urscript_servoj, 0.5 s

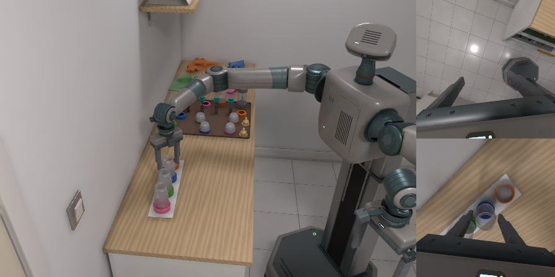R joints 84 34 -89 71 -94 87 -68, 734 -279 89, 0 -1 -100, -97 -26 0, 74. L joints 10 104 1 115 108 -95 24, 406 547 291, 0 0 -100, 0 -100 0, 128. Torso joints 741. Base. Camera 1032 979 1111, -29 -77 -57, -94 35 1
servoj([1.4737, 0.5966, -1.5473, 1.2366, -1.6404, 1.5171, -1.1898]) # right
rq_move(107) # right
servoj([0.1813, 1.8162, 0.0182, 1.9998, 1.8763, -1.6498, 0.4210]) # left
rq_move(0) # left
set_torso([0.741])
set_base([0.000, 0.000, 0.0000])

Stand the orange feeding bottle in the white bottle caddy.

servoj([1.6036, 0.7566, -1.4985, 1.4216, -1.5639, 1.6694, -1.1651]) # right
servoj([0.1800, 1.8180, 0.0205, 2.0021, 1.8777, -1.6493, 0.4236]) # left
set_base([0.000, 0.000, 0.0003])
